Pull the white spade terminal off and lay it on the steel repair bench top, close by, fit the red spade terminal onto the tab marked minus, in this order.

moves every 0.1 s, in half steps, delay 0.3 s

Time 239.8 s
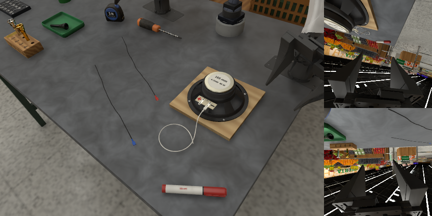C550 R442602451450562440579506440075 L550602334424556468551522417075

hold
L499504502507498492500
L495508503517492483500
L478510507535488469500
L455504512548484454460
L430498513554478438460
L409502516553470421471
L401508519542464412500
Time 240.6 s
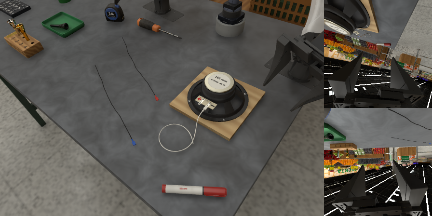C550 R442602451450562440579506440075 L549603335426562472551525418075

L404516522524462409500
L418522524509462417500
L435522526497468431500
L449518525491474447500
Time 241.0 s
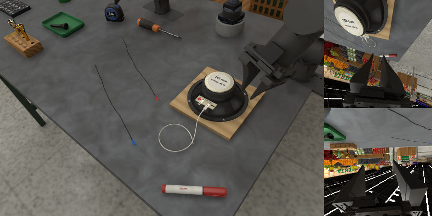C550 R442602451450562440580506440075 L532602337447584490558528424024

L460510521490480462500
L473506513
hold
hold
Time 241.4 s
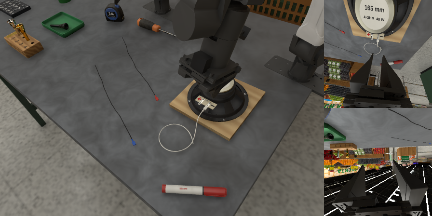C550 R442602451450562440579506440075 L515605342480597489572507431024

L504500498
L503500497
L500500497498496496495
L498516493503498497500
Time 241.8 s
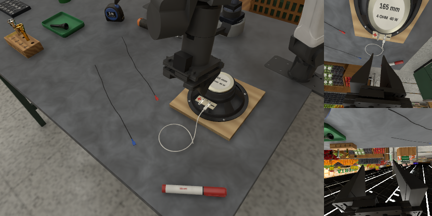C550 R442602451450562440579506440075 L512605344487598486575501434024

L496540486507500498500
L497562479511500499500
L498580475513500498500
L501580480511498499500
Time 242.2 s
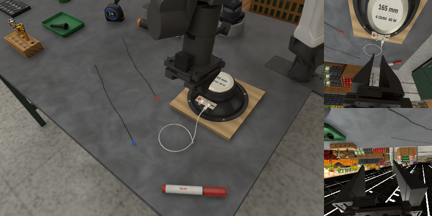C550 R442602451450562440579506440075 L512605344488598486576500435019

L498560496505498504500
L498540509
L501526517500500506500
L501512514
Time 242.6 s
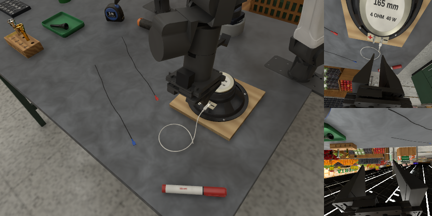C550 R442602451450562440579506440075 L513613341490599490577501436019

hold
L493492508
hold
L493490505499500507481
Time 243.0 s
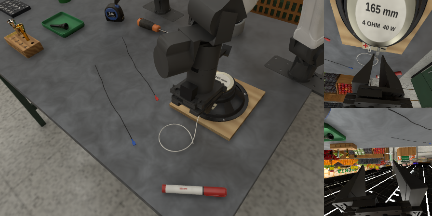C550 R442602451450562440579506440075 L515619342491599491577501436019

hold
hold
hold
hold
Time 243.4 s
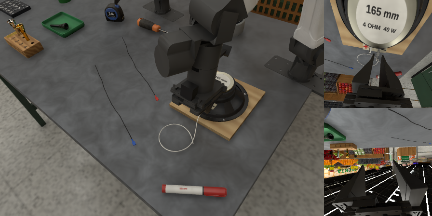C550 R442602451450562440579506440075 L515619342490599491577502436008

hold
L473486476491498513500
L447478448480496523500
L422464422470494535500
L397448399461492545500
L372430373450488557500
L351410346441486568500
L330386320430484580500
L321374309426482584500
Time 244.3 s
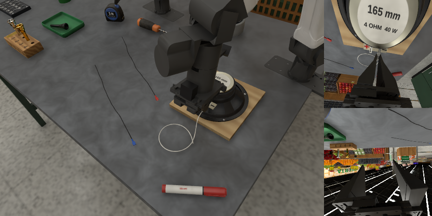C550 R442602451450562440579506440075 L514619342489599490577502437006

L361416349450490557500
L410462405476498524500
L498514499516508479500
L567578566543514445500
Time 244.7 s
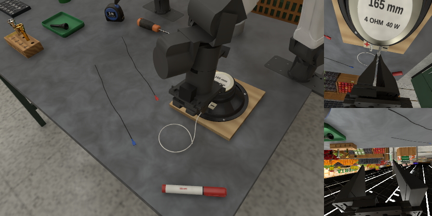C550 R442602451450562440579506440075 L509618336483597485579504438006

L581586571546512442500
L559544554
hold
hold
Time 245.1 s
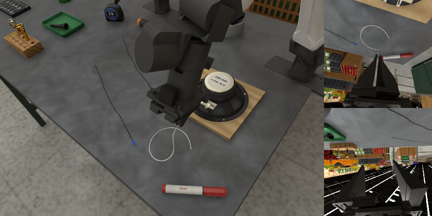C550 R442602451450562440579506440075 L501615328478596480579505438006

L496492507503504500500
hold
L496496505
L496502499502512504500
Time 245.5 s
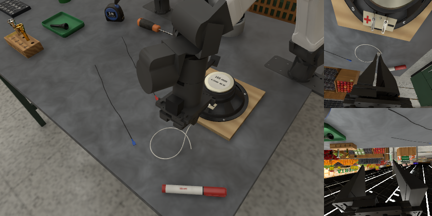C550 R442602451450562440579506440075 L507618332490599490578502437006

L499508492502522507500
L507520482502538510500
L518530473501552511500
L529534467499560510500
L532526464497564513500
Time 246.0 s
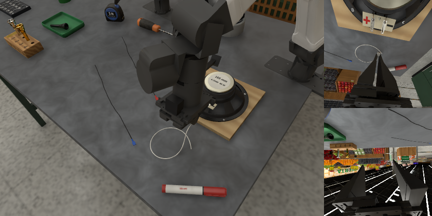C550 R442602451450562440579506440075 L507618332489599491576502435006

L520516465494558516500
L511512470493550518500
L506526478495536512500
L503544487499526507500
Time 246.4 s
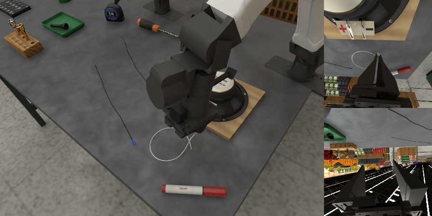C550 R442602451450562440579506440075 L512624329487599496561504421006

L504550495502516501500
L504548501
L503540503504506498500
hold
